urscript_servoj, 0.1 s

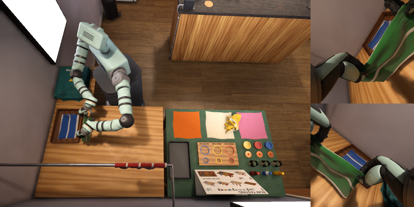R joints 71 -14 -64 72 70 -139 173, 406 192 177, 13 20 -97, 83 -56 -1, 1, tips 13 36 102, 17 49 105, 3 49 104. L joints 65 84 -79 111 70 -41 31, 497 329 175, 13 20 -97, -83 56 1, 1, tips 14 -36 102, 17 -50 105, 3 -50 104. Torso joints 315. Base. Camera 257 821 1495, -26 -26 -93, -79 62 4
servoj([1.2413, -0.2438, -1.1167, 1.2521, 1.2278, -2.4220, 3.0228]) # right
rq_move(253) # right
set_thumb([0.013, 0.036, 0.102]) # right
set_index([0.017, 0.049, 0.105]) # right
set_middle([0.003, 0.049, 0.104]) # right
servoj([1.1271, 1.4693, -1.3720, 1.9291, 1.2293, -0.7120, 0.5386]) # left
rq_move(252) # left
set_thumb([0.014, -0.036, 0.102]) # left
set_index([0.017, -0.050, 0.105]) # left
set_middle([0.003, -0.050, 0.104]) # left
set_torso([0.315])
set_base([0.000, 0.000, 0.0000])

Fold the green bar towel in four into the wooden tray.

servoj([1.2427, -0.2465, -1.1171, 1.2485, 1.2273, -2.4218, 3.0230]) # right
rq_move(255) # right
set_thumb([0.014, 0.045, 0.098]) # right
set_index([0.017, 0.041, 0.102]) # right
set_middle([0.004, 0.046, 0.103]) # right
servoj([1.1254, 1.4713, -1.3719, 1.9287, 1.2283, -0.7077, 0.5359]) # left
rq_move(255) # left
set_thumb([0.015, -0.046, 0.099]) # left
set_index([0.017, -0.041, 0.102]) # left
set_middle([0.003, -0.047, 0.103]) # left
set_base([-0.001, 0.000, -0.0550])
